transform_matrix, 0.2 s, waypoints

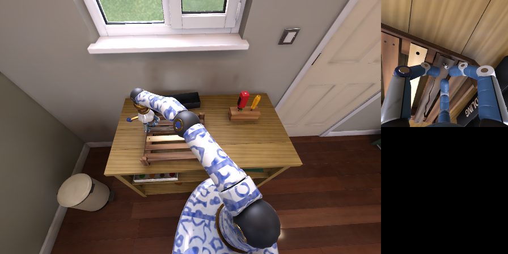R 484 493 72, 0 0 -100, 100 8 0, 20, tips 0 -18 132, 15 9 132, -16 9 132. Base. Camera 11 163 810, 57 10 -82, 17 -99 0
matrix: -0.077 0.997 0.001 0.484 0.997 0.077 0.002 0.493 0.002 0.001 -1.000 0.072; gripper: 0.020; thumb: 0.000 -0.018 0.132; index: 0.015 0.009 0.132; middle: -0.016 0.009 0.132
base: 0.000 0.000 0.000

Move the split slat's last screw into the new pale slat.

matrix: 0.001 1.000 0.001 0.485 1.000 -0.001 0.002 0.494 0.002 0.001 -1.000 0.072; gripper: 0.019; middle: -0.015 0.008 0.132
